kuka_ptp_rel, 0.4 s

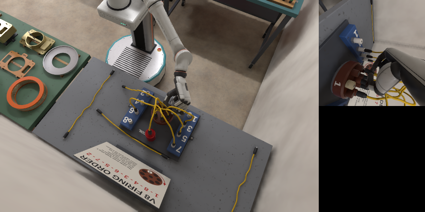R joints -63 59 61 105 -43 -131, 622 672 154, 79 -31 -53, 36 93 0, 1, tips 27 50 154, 26 81 157, 9 65 89, -14 61 79, -31 60 72. Torso joints 564. Base. Camera 954 800 1129, -32 -18 -93, -47 88 -1

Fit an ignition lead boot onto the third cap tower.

PTP_REL {A1 -2.51, A2 4.20, A3 -4.27, A4 -0.21, A5 -7.79, A6 -4.33}
GRIP(0.0)
SET_thumb({thumb_x -1.1, thumb_y 3.9, thumb_z -1.9})
SET_index({index_x 1.4, index_y -4.3, index_z -2.3})
